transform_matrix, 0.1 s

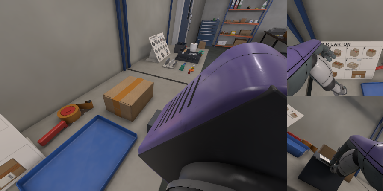R 153 -447 85, 76 1 -65, 65 1 76, 1, tips 15 40 124, 21 55 125, 4 56 126, -13 53 122. L 568 214 384, -9 -50 -86, -93 -26 25, 79, tips 15 0 124, 21 -94 125, 4 -94 125, -12 -94 122. Base. Head -60 37. Camera 131 -75 509, 40 -69 -60, -87 -50 0
right matrix: -0.016 0.654 0.757 0.153 1.000 0.013 0.009 -0.447 -0.004 0.757 -0.654 0.085; gripper: 0.001; thumb: 0.015 0.040 0.124; index: 0.021 0.055 0.125; middle: 0.004 0.056 0.126; ring: -0.013 0.053 0.122
left matrix: 0.349 -0.933 -0.091 0.568 -0.824 -0.259 -0.504 0.214 0.447 0.251 -0.859 0.384; gripper: 0.079; thumb: 0.015 0.000 0.124; index: 0.021 -0.094 0.125; middle: 0.004 -0.094 0.125; ring: -0.012 -0.094 0.122
base: 0.000 0.000 0.000
head: -1.047 0.648

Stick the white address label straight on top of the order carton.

right matrix: -0.013 0.656 0.755 0.139 1.000 0.011 0.007 -0.446 -0.003 0.755 -0.656 0.103; gripper: 0.000; thumb: 0.016 0.046 0.122; index: 0.021 0.048 0.123; middle: 0.004 0.050 0.123; ring: -0.013 0.050 0.121
left matrix: 0.348 -0.933 -0.089 0.566 -0.824 -0.259 -0.504 0.214 0.448 0.249 -0.859 0.385; gripper: 0.080; thumb: 0.015 0.001 0.125
base: 0.000 0.000 -0.001
head: -1.045 0.648
